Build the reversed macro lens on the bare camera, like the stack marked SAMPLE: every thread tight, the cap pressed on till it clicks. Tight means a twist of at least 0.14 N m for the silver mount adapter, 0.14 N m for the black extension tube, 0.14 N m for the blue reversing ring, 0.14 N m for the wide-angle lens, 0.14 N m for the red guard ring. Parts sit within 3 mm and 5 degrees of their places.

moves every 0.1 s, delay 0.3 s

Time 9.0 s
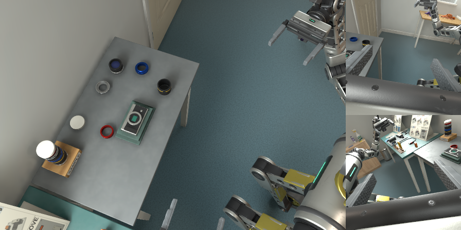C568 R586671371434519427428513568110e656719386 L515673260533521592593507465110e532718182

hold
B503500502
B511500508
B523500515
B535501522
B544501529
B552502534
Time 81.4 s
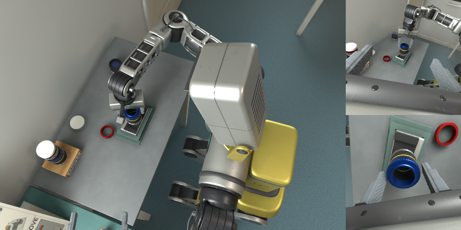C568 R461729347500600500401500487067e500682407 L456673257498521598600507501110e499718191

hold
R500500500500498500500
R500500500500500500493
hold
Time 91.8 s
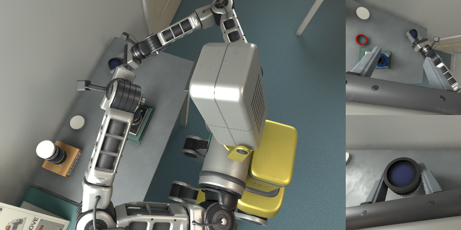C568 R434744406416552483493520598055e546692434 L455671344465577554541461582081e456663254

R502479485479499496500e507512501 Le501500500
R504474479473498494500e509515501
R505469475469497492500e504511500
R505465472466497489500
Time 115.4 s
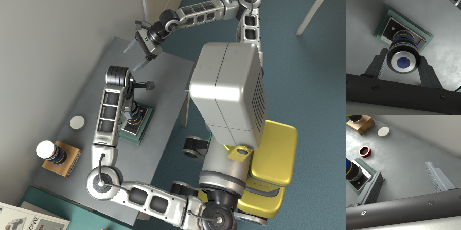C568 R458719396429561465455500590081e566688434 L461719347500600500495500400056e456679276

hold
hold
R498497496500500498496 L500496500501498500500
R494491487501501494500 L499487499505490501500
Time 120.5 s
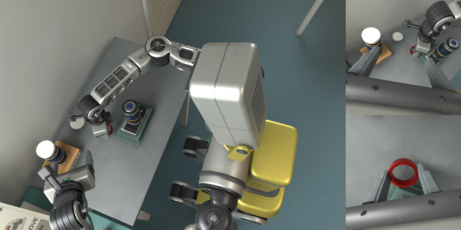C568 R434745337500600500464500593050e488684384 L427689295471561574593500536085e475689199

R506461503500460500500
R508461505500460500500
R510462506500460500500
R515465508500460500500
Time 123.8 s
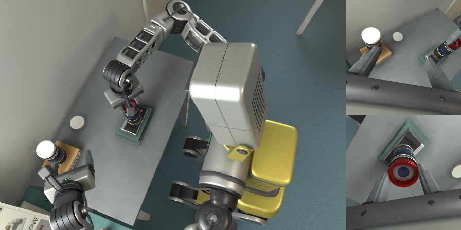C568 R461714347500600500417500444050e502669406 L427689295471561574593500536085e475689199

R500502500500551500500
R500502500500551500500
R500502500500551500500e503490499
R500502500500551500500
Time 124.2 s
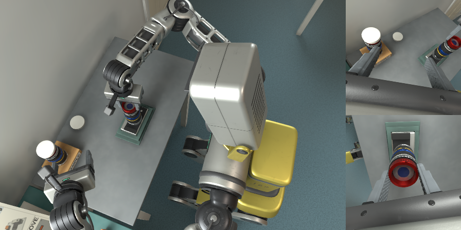C568 R461714347500600500403500526050e503666405 L427689295471561574593500536085e475689199

R500502500500551500500
R500502500500551499500
R500503500500550500500
R501503500500550500500e504489498
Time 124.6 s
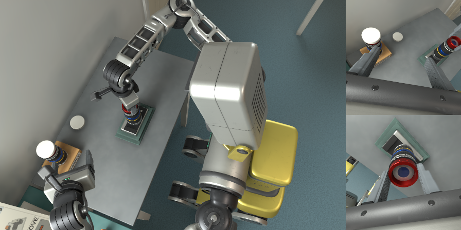C568 R461714347500600500448500586050e504662405 L427689295471561574593500536085e475689199

R501503500500551500500
R501503500500551499500
R500503500500551499500
R500503500500551500500
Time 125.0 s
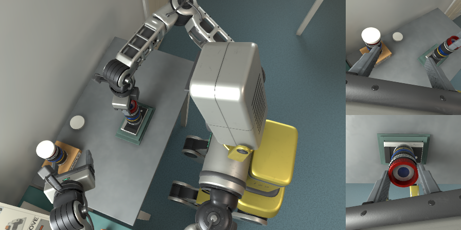C568 R461714347500600500522500598050e505659404 L427689295471561574593500536085e476689199

R501503500500551500500e505488496
R501503500500551500500
R500503499500551500500
R500503499500551499500
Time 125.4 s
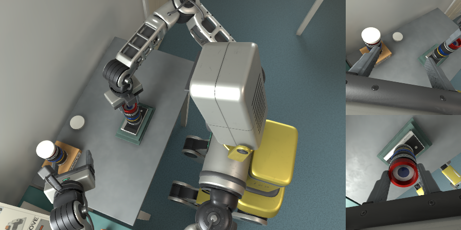C568 R461714347500600500584500555050e507654403 L427689295471561574593500536085e476689199

R500503500499547500500
R500503500499530500500
hold
hold
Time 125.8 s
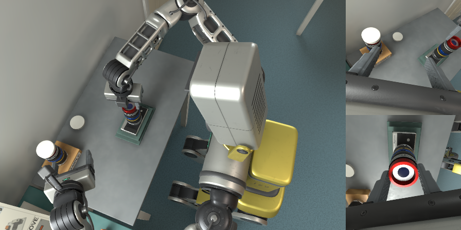C568 R461714347500600501600500491050e509649400 L427689295471561574593500536085e475689199

hold
R500500500
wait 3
R500500500500500500514
R500500500500500500511
hold
hold
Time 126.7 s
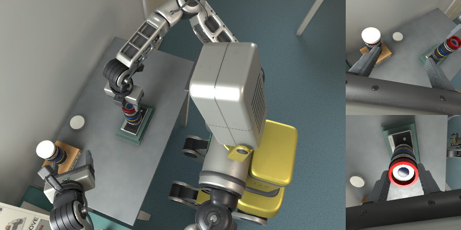C568 R461714347500600500594500465050e509648400 L427689295471561574593500536085e475689199

hold
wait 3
R500501500500492500500
R500502500500472500500
R500502499500456500500
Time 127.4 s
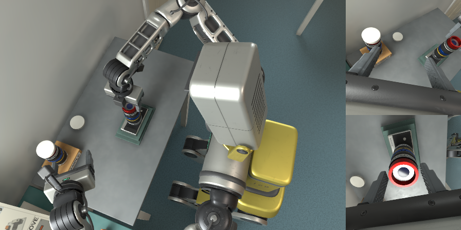C568 R461714347500600500594500465061e510648400 L427689295471561574593500536085e475689199

R500501499500450500500
R500500500500449500500
R500499500500449500500
R500499500500449500500
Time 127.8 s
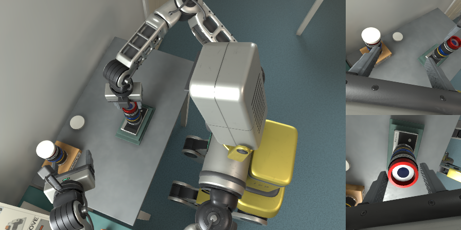C568 R461715347500600500599500512061e508651401 L427689295471561574593500536085e475689199

R500500500500449500500e498508503
R500500500500449501500
R500500500500449501500 L500500500
R500500500500449500500
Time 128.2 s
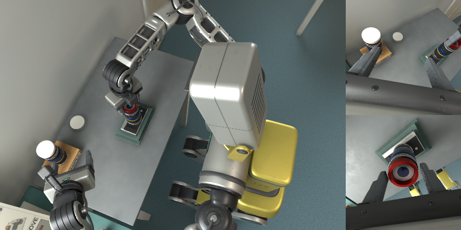C568 R461714347501600500562500579061e506656403 L427689295471561574593500536085e475689199

R500500500500449500500
R499499500500457500500
R500500500500477500500
hold
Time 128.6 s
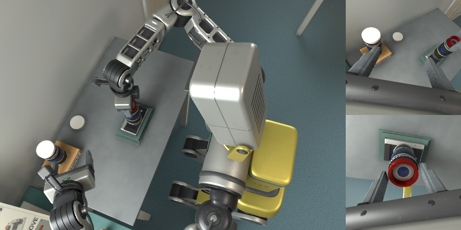C568 R461714347500600500498500600061e505660404 L427689295471561574593500536085e475689199

hold
R500500500500500500493
hold
hold
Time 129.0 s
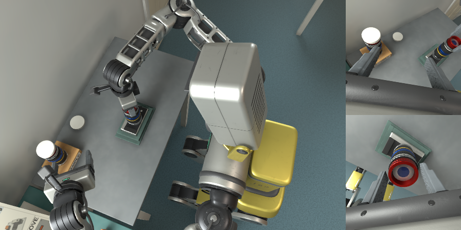C568 R461714347500600500459500591061e504663405 L427689295471561574593500536085e475689199

R500500500500500500493
hold
R500500500500500500493
hold
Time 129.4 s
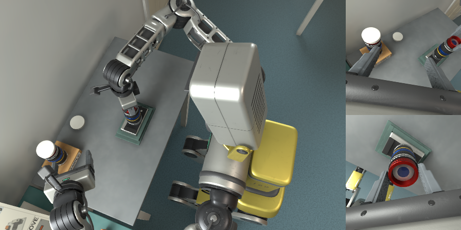C568 R461714347500600500459500591051e504663405 L427689295471561574593500536085e475689199

hold
R500500500500508500500
R500500500500527500500e502492498
R500500500500542500500
R500500500500547500500
R500500500500547500500
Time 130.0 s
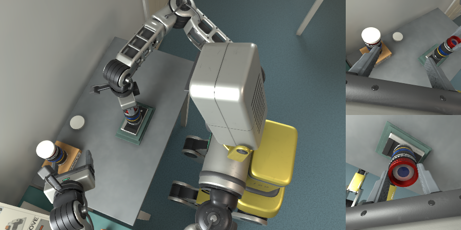C568 R461714347500600500464500593050e504662405 L427689295471561574593500536085e475689199

R500500500500548500500
R500500500500548500500
R500500500500548500500e504488496
R500500500500548500500
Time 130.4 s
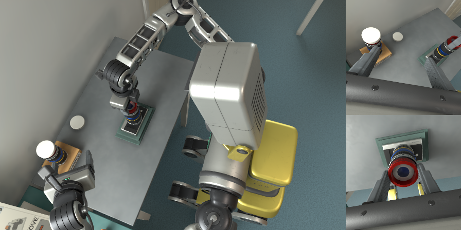C568 R461714347500600500539500592050e506658404 L427689295471561574593500536085e475689199

R500500500500548500500
R500500500500546500500
R500500500500540500500
R500500500500533500500
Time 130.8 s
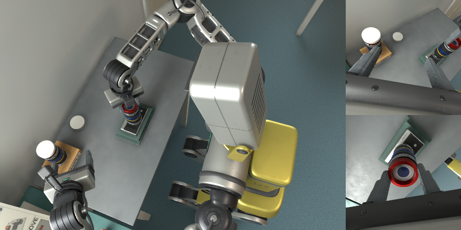C568 R461714347500600500586500550050e507654403 L427689295471561574593500536085e475689199

R500500500499526500500
R500500501500519500500
R500500501500512500504
hold
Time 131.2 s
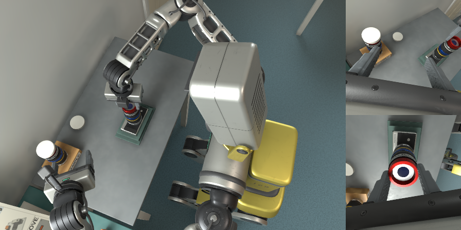C568 R461714347500600500600500493049e508650401 L427689295471561574593500536085e475689199

hold
hold
hold
R500500500500502500533
hold
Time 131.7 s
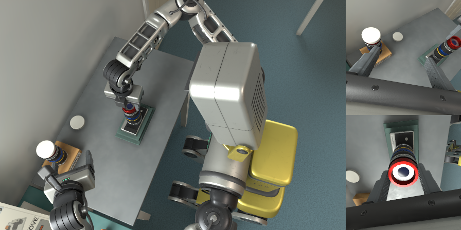C568 R461714347500600500597500477050e509650401 L427689295471561574593500536085e476689199

hold
hold
R499495500500497501500
R497483500501491503500e505491498
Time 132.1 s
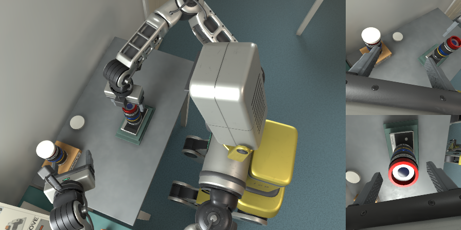C568 R461714347500600500597500476083e509649401 L427689295471561574593500536085e475689199

R490471500503484506500
R477463499505476509500
R463470499507471510500
R452491498508470511500
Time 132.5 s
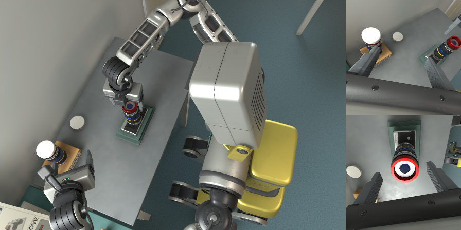C568 R460709347496600501599504485083e510648400 L427689295471561574593500536085e476689199

R447513497509470510500
R448528498511471510500
R453537498513471510500
R458542498514471510500
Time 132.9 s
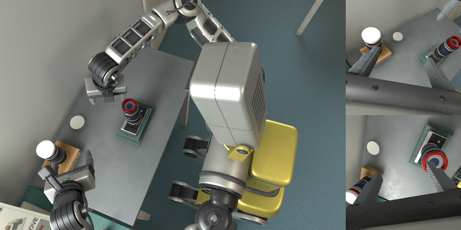C568 R443701346480598506594518529083e507646395 L427689295471561574593500536085e476689199

R462545498514472509500
R466547499516473509500
R471547499516474508500
R477543498515477507500e489519488
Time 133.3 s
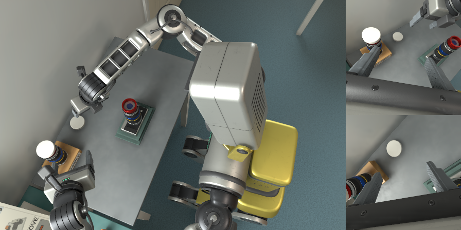C568 R425714345465593511573520565083e497656388 L427689295471561574593500536085e476689199

R483536499513482506500e491515488
R489526499509488504500
R494517500505493502500
R498507500502496501500
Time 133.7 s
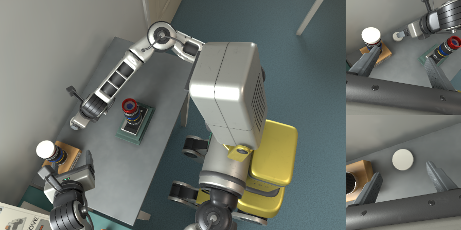C568 R412734345449585516541508591083e491666382 L427689295471561574593500536085e476689199

R500502500501499501500
hold
hold
R497505501
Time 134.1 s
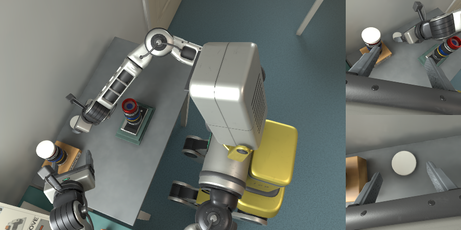C568 R409742345444581517529500596083e489670380 L427689295471561574593500536085e475689199

R492511502
R488516504
R486518505
R487516504
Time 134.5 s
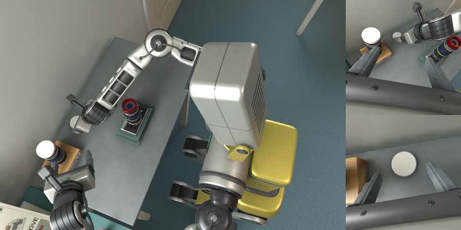C568 R408743345444581517529500596083e489670380 L427689295471561574593500536085e475689199

R490513503
R494508502
R496505502
hold
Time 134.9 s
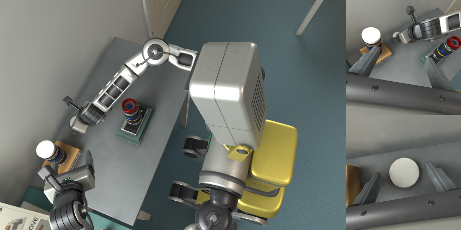C568 R402750347444581517529500596083e486677377 L427689295471561574593500536085e476689199

hold
R500500500500500500460
R500500500500500500460
R500500500500500500460
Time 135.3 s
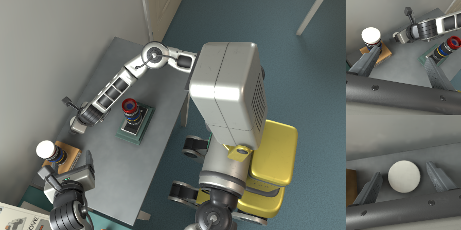C568 R400752347444581517529500596083e486680376 L427689295471561574593500536085e476689199

R500500500500500500490
R500500500500500500490
R500500500500500500490
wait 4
R505488500500496499500
R511474500500491498500
R520463501500487497500
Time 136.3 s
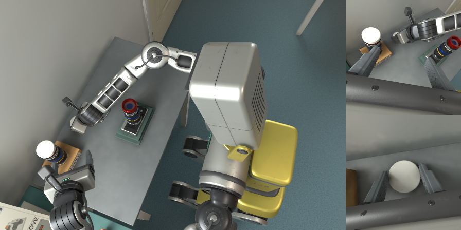C568 R400752347444581517529500596057e486680376 L427689295471561574593500536085e476689199

R527459502500484497500
R532456502499483497500e525467535
R535457502499482497500e528470533
R537458502500482497500
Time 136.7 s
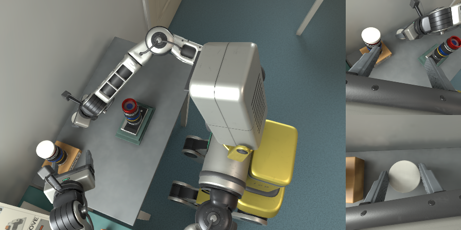C568 R405743347444582511517499599057e489672384 L427689295471561574593500536085e476689199

R538460503500482498500
R540461503499482499500
R542463503499482499500
R544466503499482500500
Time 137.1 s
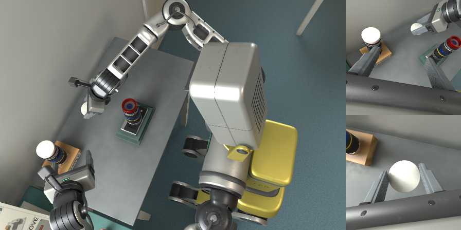C568 R422721349446584494487499599057e501659399 L427689295471561574593500536085e476689199

R546469504499482501500
R549475505499482501500
R550483505499482501500e540508526
R546495504498484501500e536512522
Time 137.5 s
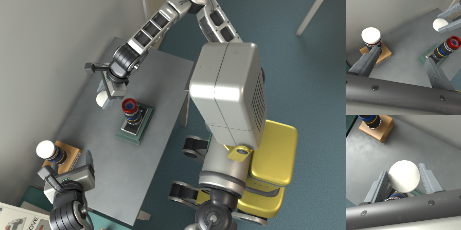C568 R441705350449584478461500592057e517655413 L427689295471561574593500536085e476689199

R539505503498487501500
R527511502499490501500
R516511501500494501500
R507507500500497500500
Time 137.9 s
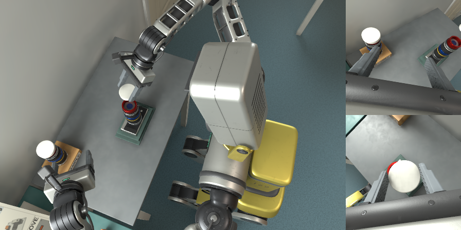C568 R462700353454582465439500579057e534658424 L427689295471561574593500536085e476689199

hold
hold
hold
R495502496
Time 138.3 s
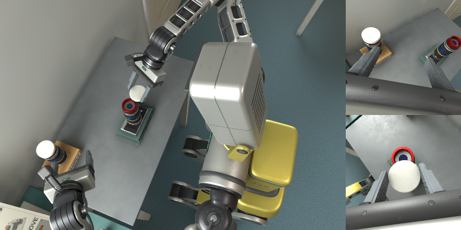C568 R468703353456581461433500574057e540663428 L427689295471561574593500536085e476689199

R489503491
R484505486
R482506484
R486508488
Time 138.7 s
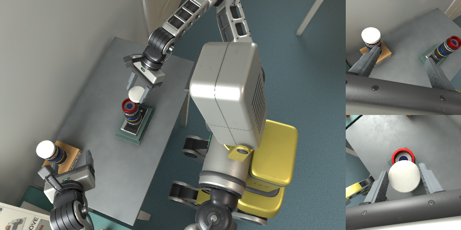C568 R467704352457581461433500574057e539663428 L427689295471561574593500536085e476689199

R492509493
R496508497 L500500500
R499506499
R500505500
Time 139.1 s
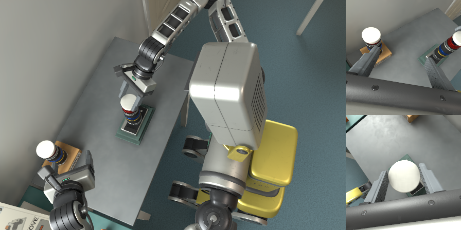C568 R461707346457581461433500574057e530661424 L427689295471561574593500536085e476689199

R500504501
R500503500
hold
hold
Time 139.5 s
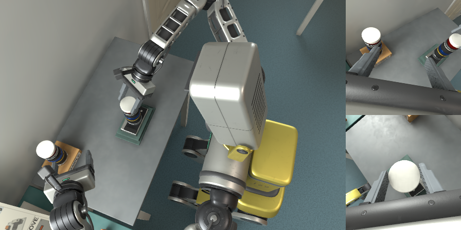C568 R460709345456581461433500574057e528662424 L427689295471561574593500536085e476689199

hold
R500502500
R500504500
R500505500e501499500
R500507500e500499500
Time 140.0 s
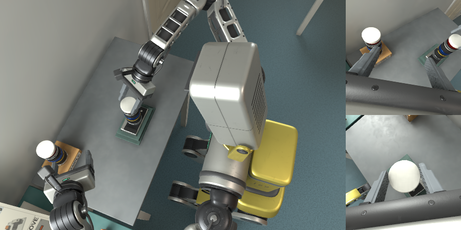C568 R460710345456581461433500574057e528662424 L427689295471561574593500536085e476689199

R500509500e499500500
R500510501
R500509500
hold
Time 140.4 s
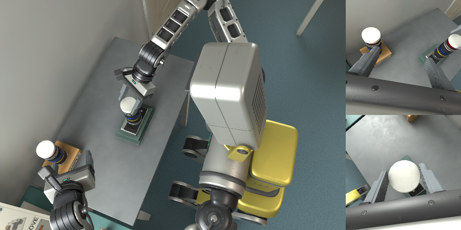C568 R460710345456580460433500574057e529662424 L427689295471561574593500536085e476689199

hold
R500505500
R500502500500500499527
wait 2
R500499500
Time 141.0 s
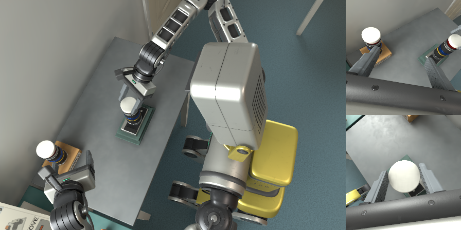C568 R460711346456580460433500574057e529662424 L427689295471561574593500536085e476689199

R501497501
R504489504
R510479509
R519471516
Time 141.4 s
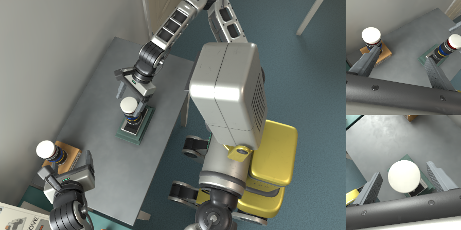C568 R460711345456581460433500574084e529662424 L427689295471561574593500536085e475689199

R526469523
R527474524
R524481522
R519489516
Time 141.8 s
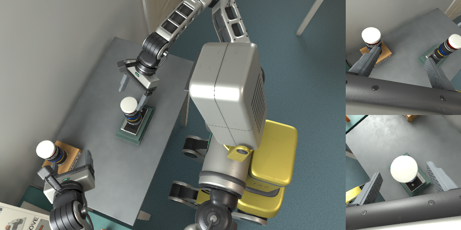C568 R464703350456580460433500574084e536662426 L427689295471561574593500536085e475689199

R513495511
R506499506
R502500502
hold
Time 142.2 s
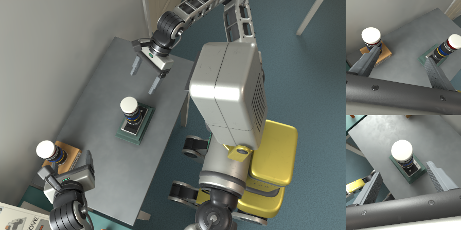C568 R474694358456580460433500574084e549665431 L427689295471561574593500536085e476689199

hold
hold
hold
hold
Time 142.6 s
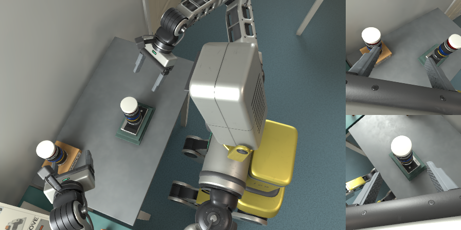C568 R476693361456581460433500574084e551667431 L427689295471561574593500536085e476689199

hold
hold
hold
hold
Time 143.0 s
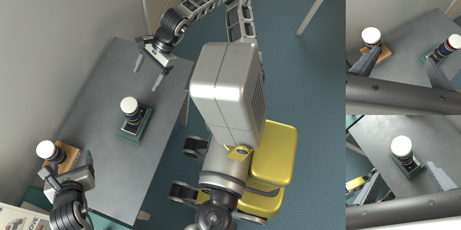C568 R476693361456581460433500574084e551666431 L427689295471561574593500536085e476689199

hold
hold
hold
hold
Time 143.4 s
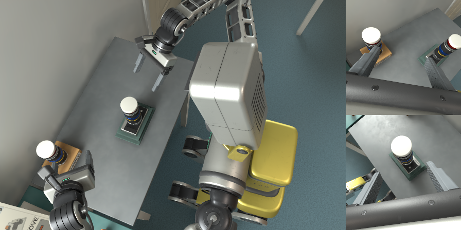C568 R476693361456581460433500574084e551666431 L427689295471561574593500536085e476689199

done
